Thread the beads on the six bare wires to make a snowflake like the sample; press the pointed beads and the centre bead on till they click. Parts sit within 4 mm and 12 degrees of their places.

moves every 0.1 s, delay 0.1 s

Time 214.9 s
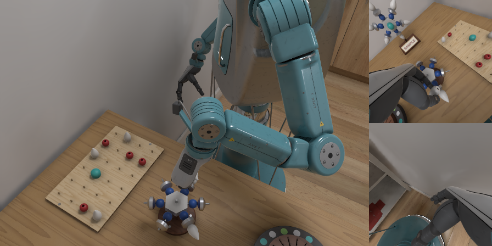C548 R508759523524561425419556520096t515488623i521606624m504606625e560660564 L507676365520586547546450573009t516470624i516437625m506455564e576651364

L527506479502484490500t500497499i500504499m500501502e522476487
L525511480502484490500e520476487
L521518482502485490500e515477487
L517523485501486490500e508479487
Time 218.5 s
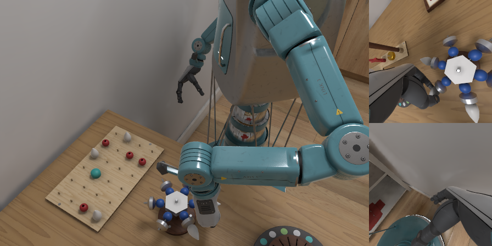C548 R508759523524561425419556520096t515488623i521606624m504606625e560660564 L517689354524577559489442580008t515470624i515437626m506456566e575624344

hold
hold
hold
hold
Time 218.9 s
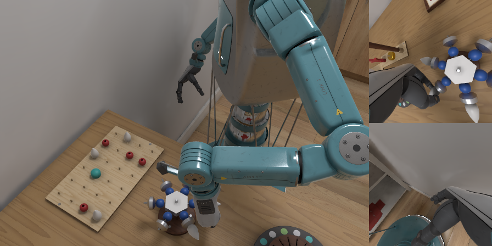C548 R508759523524561425419556520096t515488623i521606624m504606625e560660564 L517689354524577559489442580008t515470624i515437626m506456566e575624344

hold
hold
Lt501495499
Lt500498499i500502499
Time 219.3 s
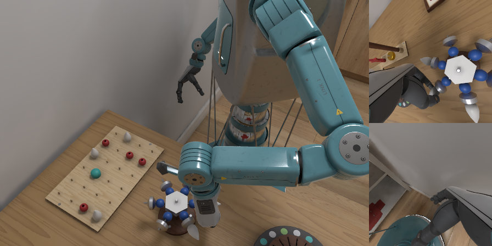C548 R508759523524561425419556520096t515488623i521606624m504606625e560660564 L517689354524577559488442580008t515470624i515437626m506456566e575624344

L499500500t500501500i500499500
hold
Lt500502500i500498500
Lt500502500i500498500
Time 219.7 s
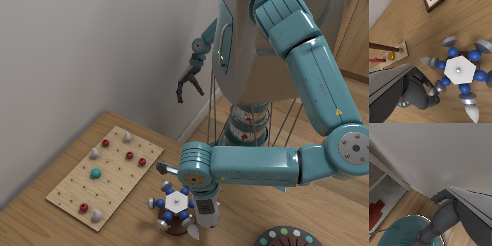C548 R508759523524561425419556520096t515488623i521606624m504606625e560660564 L516689354524577559488442580011t515471624i515435626m506456566e574624344

Lt500504500i500496500
Li500495500m500500502
Li500497500m500502504
Lm500502504
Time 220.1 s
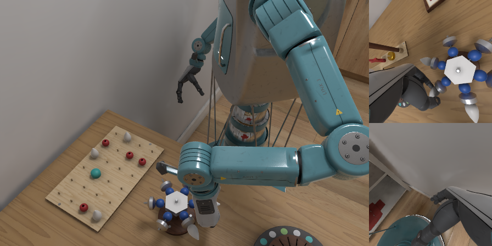C548 R508759523524561425419556520096t515488623i521606624m504606625e560660564 L516689354524577559489442580016t514475624i515431626m506456567e574624344

Lm500501504
L500500500501498502500
L501500500501496505500
L502500500501495507500m500499502
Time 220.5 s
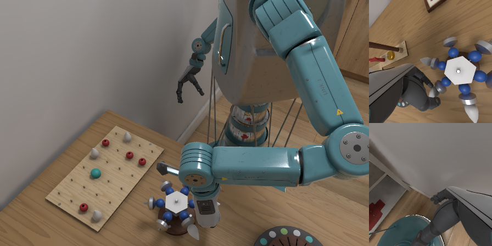C548 R508759523524561425419556520096t515488623i521606624m504606625e560660564 L516689354521577560488441580016t514475624i515431626m507458572e575624344

L503500499502494508500
L503501499503493510500
L503501500503492511500t501500500m500499501
L503500500503491511500
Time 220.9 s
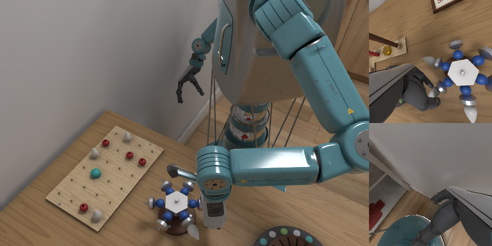C548 R508759523524561425419556520096t515488623i521606624m504606625e560660564 L517689354502576565489436576016t515475624i515431626m507457573e586629352

L503501500503490512500
L503501500503490513500
L504501500503490513500
L504501500503490513500
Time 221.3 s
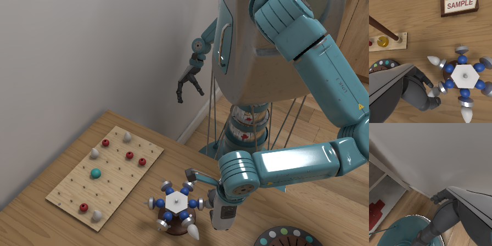C548 R508759523524561425419556520096t515488623i521606624m504606625e560660564 L517689354479571567491431571017t515475624i515431626m507457574e595634362

L504502501503490513500
L504501501503490513500
L504501500503490513500
L504502500503491512500
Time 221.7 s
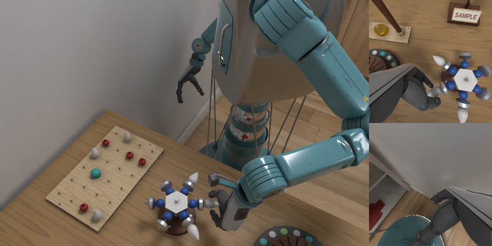C548 R508759523524561425419556520096t515488623i521606624m504606625e560660564 L518689354459563565494426567017t515475624i515431626m507457574e601638372

L504502501503491512500
L503502501503492511500
L503502501502492510500
L502502500502493509500
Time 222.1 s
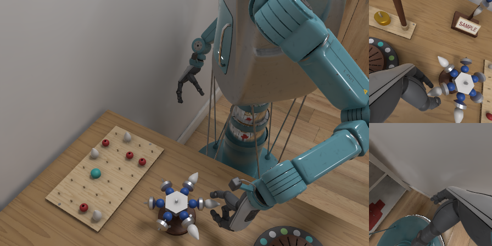C548 R508759523524561425419556520096t515488623i521606624m504606625e560660564 L519690354439551561499422563017t515475624i515431626m507457574e606642386

L503501500502494507500
L502501500501496505500
hold
hold
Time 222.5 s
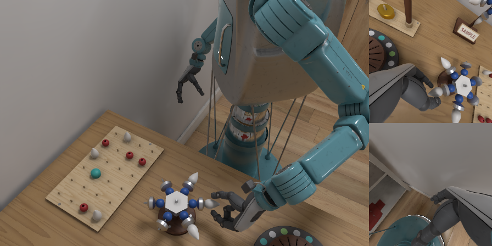C548 R508759523524561425419556520096t515488623i521606624m504606625e560660564 L519690354431545558501422562017t515475624i515431626m507457574e607644391

hold
hold
hold
hold
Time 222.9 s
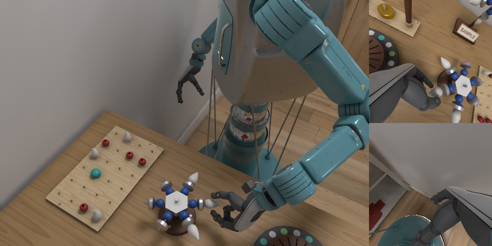C548 R508759523524561425419556520096t515488623i521606624m504606625e560660564 L519690354432545558501421562017t515475624i515431626m507457574e607644391

hold
hold
Lt500497500i500504500
Lt500495500i500506500
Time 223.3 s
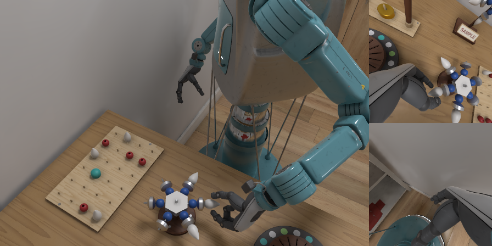C548 R508759523524561425419556520096t515488623i521606624m504606625e560660564 L519690354432545558501421562016t515475624i515431626m507457574e607644391

Li500506500
Lt500496500i500506500
Lt500496500i501506500
Lt500496500i501507500
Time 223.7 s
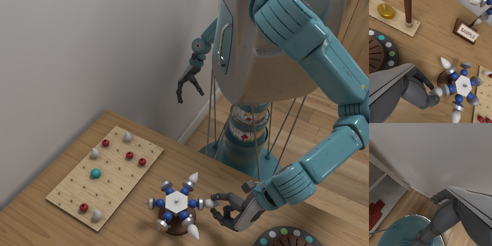C548 R508759523524561425419556520096t515488623i521606624m504606625e560660564 L519690354432545558501421562008t515470624i516438626m507457574e607644391

Lt500500499i500503499
L499500501t501485495i502517493m500500499
Lt503469487i506531484m500500497
Lt505459479i509539476
